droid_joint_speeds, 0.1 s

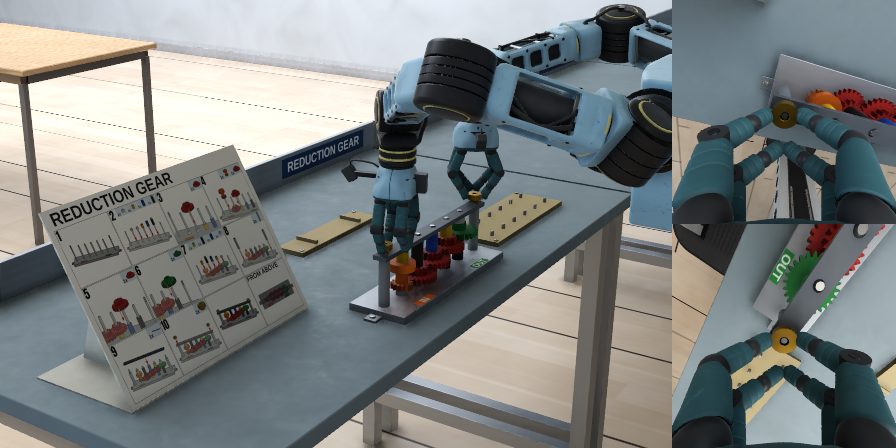R joints 102 31 -106 95 100 -79 27, 484 -101 128, -1 0 -100, 82 57 0, 19, tips 18 -17 130, 19 18 131, -19 6 127, -19 -7 127. L joints -55 132 46 110 -73 68 -25, 454 226 127, 1 0 -100, 26 -96 0, 19, tips 19 18 131, 19 -17 131, -19 -7 127, -19 6 127. Torso joints 708. Base. Camera -384 1598 733, 54 -77 -34, -82 -57 0

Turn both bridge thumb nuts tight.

[0.11, 0.08, -0.11, 0.22, 0.02, 0.10, 2.30, 0.96, 0.000, 0.000, 0.000, 0.000, 0.000, 0.000, 0.000, 0.000, 0.000, 0.000, 0.000, 0.000, 0.03, -0.07, -0.05, -0.05, 0.01, 0.01, -2.32, 0.96, 0.000, 0.000, 0.000, 0.000, 0.000, 0.000, 0.000, 0.000, 0.000, 0.000, 0.000, 0.000, 0.000, 0.000, 0.000, 0.00]
